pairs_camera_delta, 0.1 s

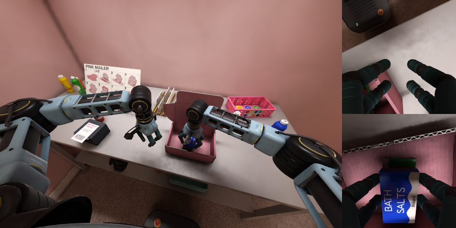R 102 143 595, 0 71 70, -91 -29 29, 51, tips 19 -33 131, 19 34 131, -19 34 131, -19 -34 131. L -95 112 508, -1 71 71, -78 -45 44, 23, tips 19 20 131, 19 -20 131, -19 -20 131, -19 20 131. Base. Head 14 45. Camera 572, 0 -71 -71

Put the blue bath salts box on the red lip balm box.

R: position x=+0 y=+0 z=+0 grip=-3 thumb thumb_x=+0 thumb_y=+1 thumb_z=+0 index index_x=+0 index_y=+1 index_z=+0 middle middle_x=+0 middle_y=+0 middle_z=-1 ring ring_x=+0 ring_y=+1 ring_z=+0 | L: rotation rx=+0.0 ry=+0.0 rz=+0.0 grip=+1 thumb thumb_x=+0 thumb_y=+0 thumb_z=+0 index index_x=+0 index_y=+0 index_z=+0 middle middle_x=+0 middle_y=+0 middle_z=+0 ring ring_x=+0 ring_y=+0 ring_z=+0 | base forward=+0 left=+0 turn_left=+0.0 | head pan=-0.1 tilt=+0.0
